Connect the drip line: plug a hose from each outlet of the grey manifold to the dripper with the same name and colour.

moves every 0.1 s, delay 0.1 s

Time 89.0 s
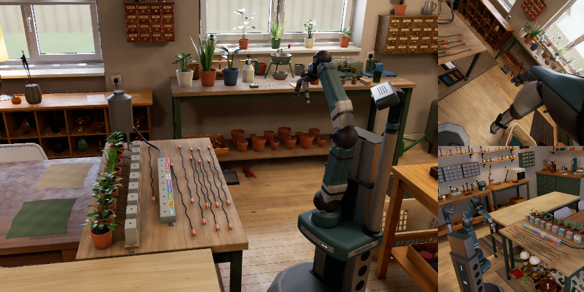C523 R595628707499600500470500595096t515488623i521606624m504606625e625645627

hold
R500499500
R500497500e500497500
R500493500e500493500
R500490500e500489499
R500487500e500486499
R500483500e500483499
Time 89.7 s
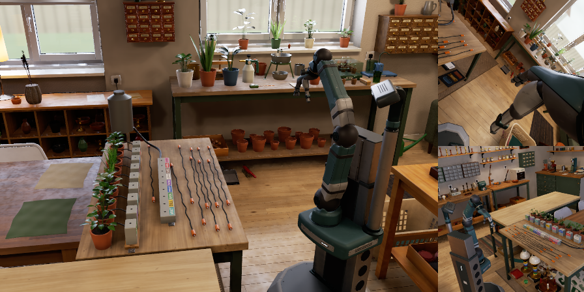C523 R595625707499600500470500595096t515488623i521606624m504606625e625642627

R500480500e500480500
R500478500e500479502
R500475500e499478505
R500474500e498478505
R500477501e500478502
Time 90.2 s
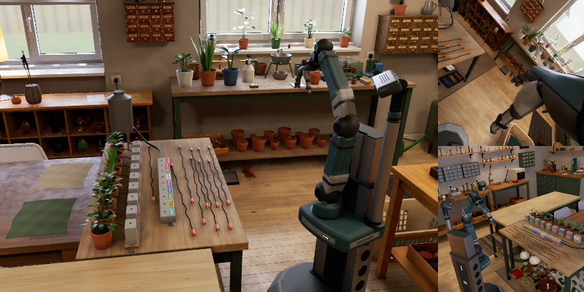C523 R595614707499600500470500595096t515488623i521606624m504606625e625632628

R500479500e500478500
R500479500e500479499
R500479500e500479499
R500479500e500479500
R500480500e500479499
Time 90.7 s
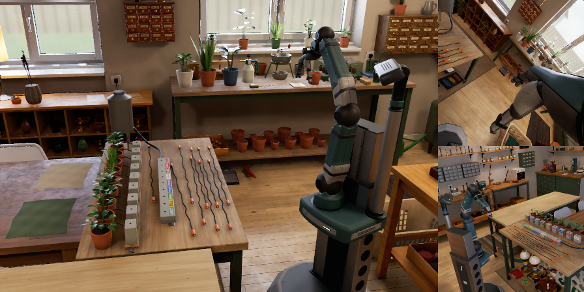C523 R595602707499600500470500595096t515488623i521606624m504606625e625620629

R500479500e500479500
R500479500e500479499
R500478500e500478500
R500478500e500478501
R499478500e500479501
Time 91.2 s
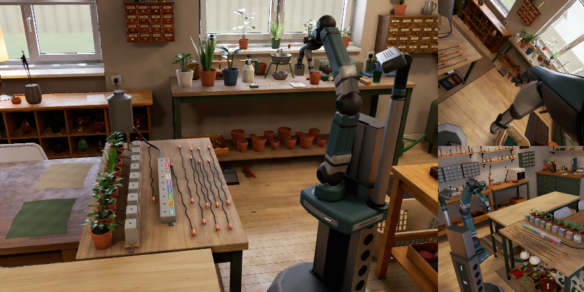C523 R595591707499600500470500595096t515488623i521606624m504606625e625609629

R499479500e500479500
R500480500e500479499
R500480500e500479499
R500480500e500479499
R500478500e500479501
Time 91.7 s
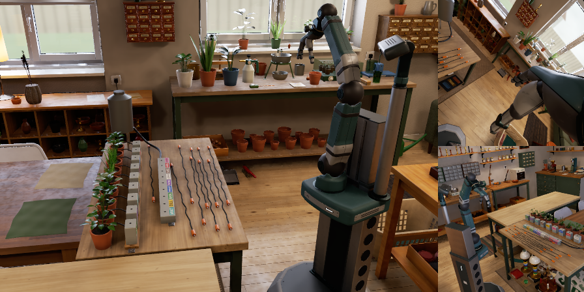C523 R595579707499600500470500595096t515488623i521606624m504606625e625596629

R500480500e500479499
R500479500e500479500
R500479500e500479500
R500480500e500479500
R500480500e500479499
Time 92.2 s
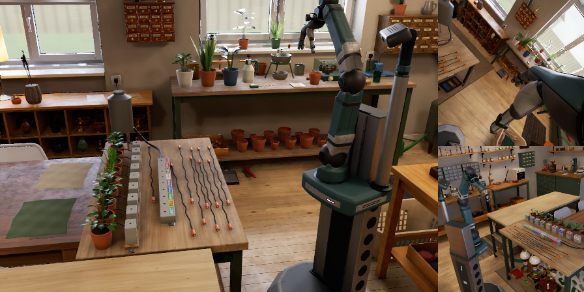C523 R595569707499600500470500595096t515488623i521606624m504606625e625587629

R500479500e500479500
R500479500e500479500
R500479500e500479500
R500479500e500479500
R500479500e500479500
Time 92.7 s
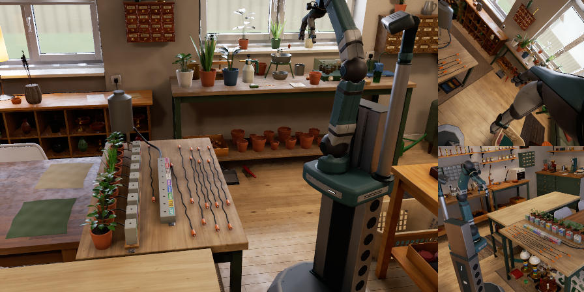C523 R595557707499600500470500595096t515488623i521606624m504606625e625574628

R500479500e500479500
R500480500e500479500
R500479500e500479500
R500479500e500479500
R500480501e500479500
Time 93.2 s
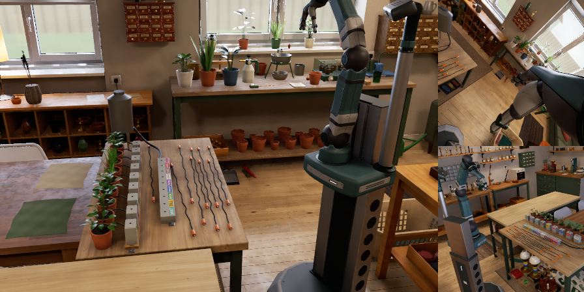C523 R595547707499600500470500595096t515488623i521606624m504606625e625565628

R500480500e500479500
R500479500e500479500
R500479500e500479500
R500481500e501479498
R500484500e502480495
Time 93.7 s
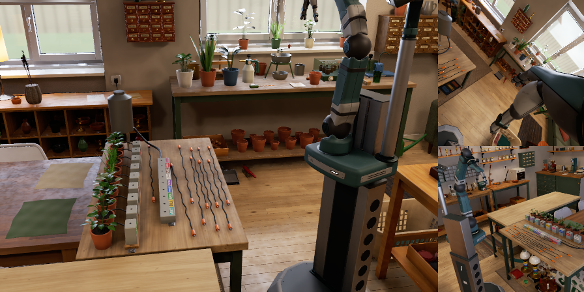C523 R595536707499600500470500595096t515488623i521606624m504606625e625554628

R500487500e502483495
R500490500e501488498
R500494500e500494500
Re500498501
R500498500
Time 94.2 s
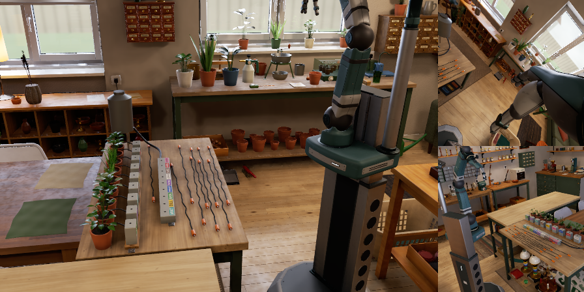C523 R595530707499600500470500595096t515488623i521606624m504606625e626546627

hold
hold
hold
B500500499
B500500495
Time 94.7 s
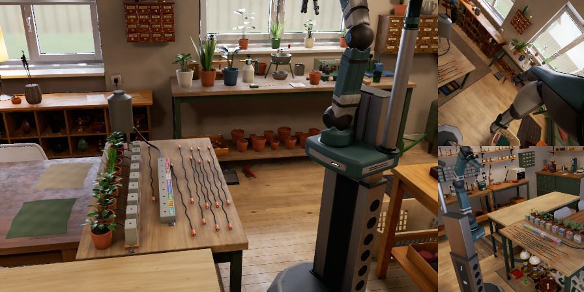C523 R595529707499600500470500595096t515488623i521606624m504606625e625546627

B500500489
B500500482
B500500476
B500500470
B500500464
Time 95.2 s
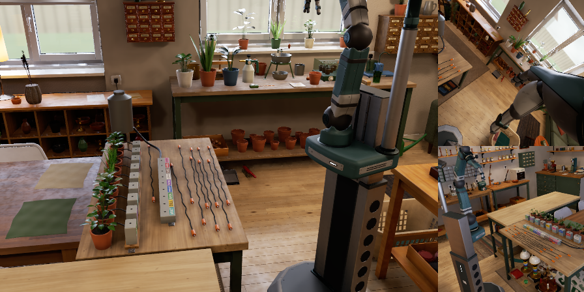C523 R599529710499600500477500597096t515488623i521606624m504606625e624546628

B500500459
B500500454
B500500449
B500500444
B500500439
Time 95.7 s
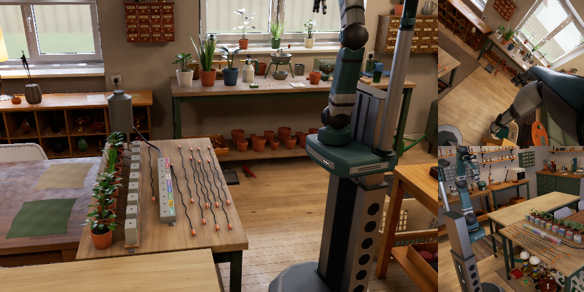C523 R609529714499600500492500600096t515488623i521606624m504606625e621546629

B500500436
B500500431
B500500428
B500500424
R501500500 B500500421
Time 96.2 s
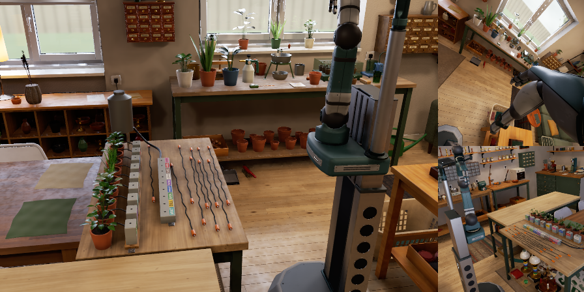C523 R627529718500600500519500598096t515488623i521606624m504606625e615546634

B500500419
B500500417
B500500415
B500500413
B500500412
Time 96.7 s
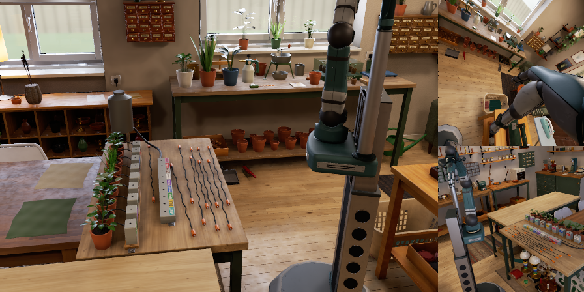C523 R648529717500600500548500587096t515488623i521606624m504606625e611546640

B500500412
B500500411
B500500411
B500500412
B500500414
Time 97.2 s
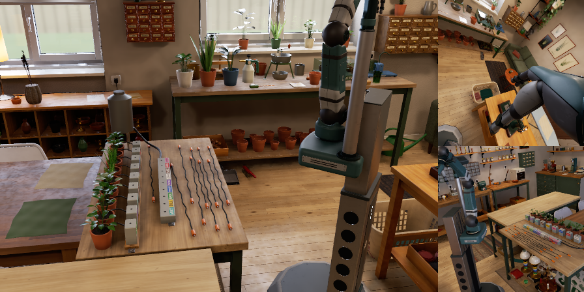C523 R667529710500600500572500570096t515488623i521606624m504606625e609546646

B500500415
B500500418
B500500420
B500500423
B500500425
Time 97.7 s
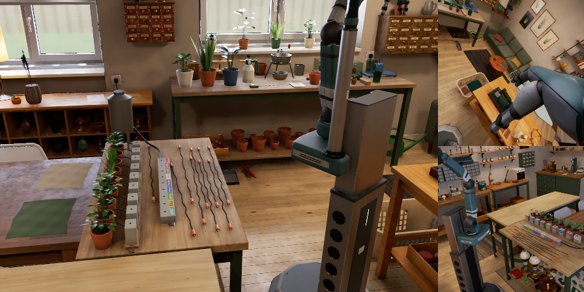C523 R683529697500600500589500545096t515488623i521606624m504606625e609546654

B500500429
B500500433
B500500438
R500500500 B500500442
B500500447
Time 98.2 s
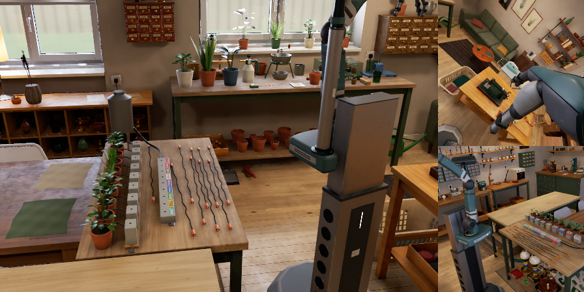C523 R693529682500600500598500520096t515488623i521606624m504606625e611546661

B500500452
B500500457
B500500462
B500500468
B500500474
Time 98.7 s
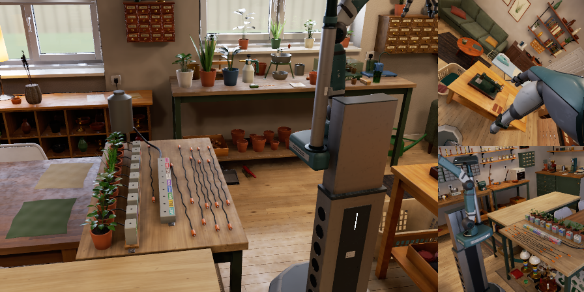C523 R697529672500600500600500504096t515488623i521606624m504606625e612546664

R500500500 B500500480
B500500486
R500500501 B500500492
B500500498
B502500506
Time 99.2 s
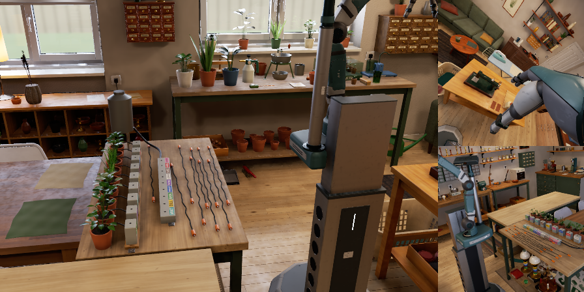C523 R698529670500600501600500500096t515488623i521606624m504606625e613546665

B506500516
B510500526
B513500535
B515501542
B518501551
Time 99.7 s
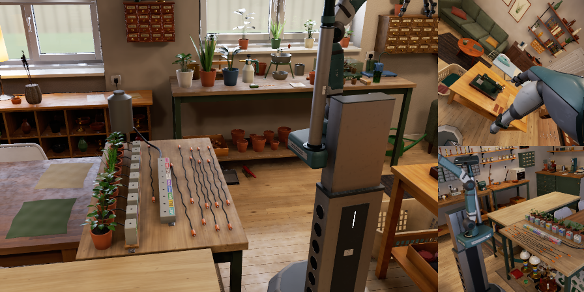C523 R696529679500600501600500508096t515488623i521606624m504606625e611546667

B521501557
B524501564
R499500502 B526502569
B528502574
B530502578
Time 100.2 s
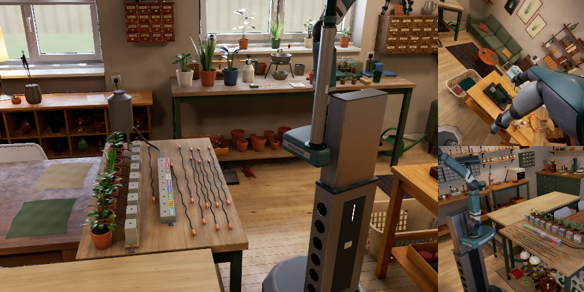C523 R682529707500600501594500533096t515488623i521606624m504606625e602546674

B531502581
B531502583
B531503584
B531503585
B531503583
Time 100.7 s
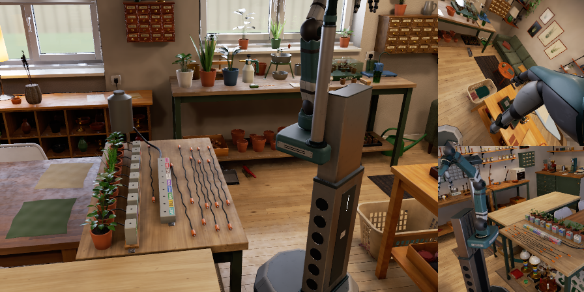C523 R659529732500600501582500558096t515488623i521606624m504606625e593546678

B531502579
B530502577
B528502574
B526502570
B523502562
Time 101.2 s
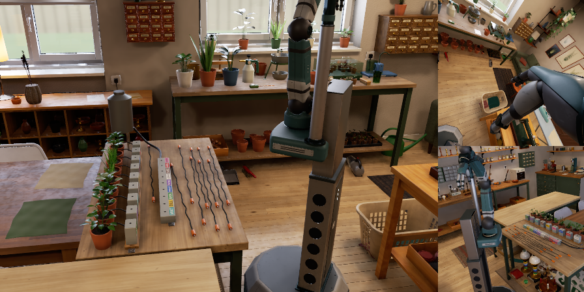C523 R629529751500600501562500579096t515488623i521606624m504606625e581546680

B521502556
B518501549
B516501541
R501500500 B512501533
B509501525
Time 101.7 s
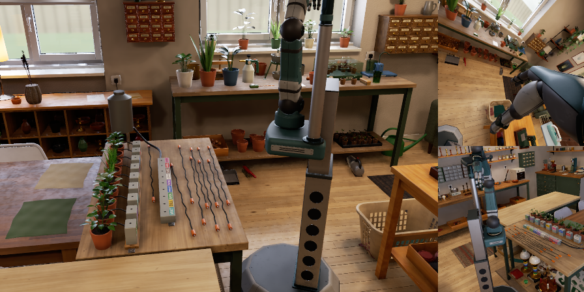C523 R608529758500600501546500589096t515488623i521606624m504606625e573546680

B506501516
hold
hold
hold
hold
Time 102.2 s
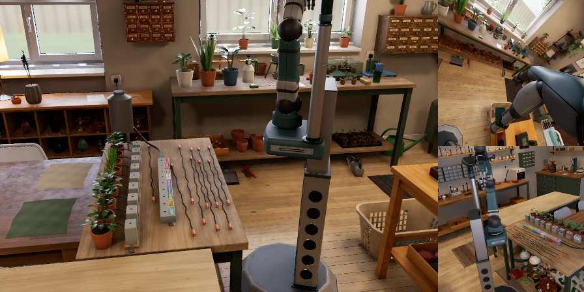C523 R603529759500600501543500590096t515488623i521606624m504606625e571546679

hold
B500500500
Ri499500500m500493500
Ri497500500m500467494
Ri495500500m501445473
